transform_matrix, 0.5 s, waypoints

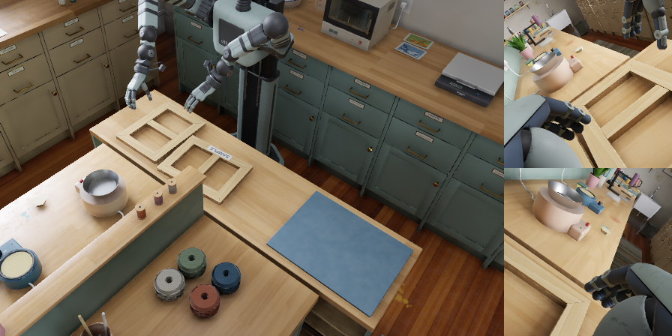R 585 -94 128, 8 32 -94, 100 -3 8, 75, tips 12 -5 105, 18 83 106, 4 84 105, -10 84 102. L 450 73 132, 9 -32 -94, -99 2 -10, 75, tips 13 4 104, 17 -83 105, 3 -83 105, -11 -83 102. Base. Camera 1477 1093 1303, -56 -39 -73, -62 79 6
right matrix: 0.002 0.997 0.082 0.585 0.946 -0.028 0.323 -0.094 0.324 0.077 -0.943 0.128; gripper: 0.075; thumb: 0.012 -0.005 0.105; index: 0.018 0.083 0.106; middle: 0.004 0.084 0.105; ring: -0.010 0.084 0.102
left matrix: -0.047 -0.995 0.089 0.450 -0.946 0.016 -0.322 0.073 0.319 -0.099 -0.942 0.132; gripper: 0.075; thumb: 0.013 0.004 0.104; index: 0.017 -0.083 0.105; middle: 0.003 -0.083 0.105; ring: -0.011 -0.083 0.102
base: 0.000 0.000 0.000

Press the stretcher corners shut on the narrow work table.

done
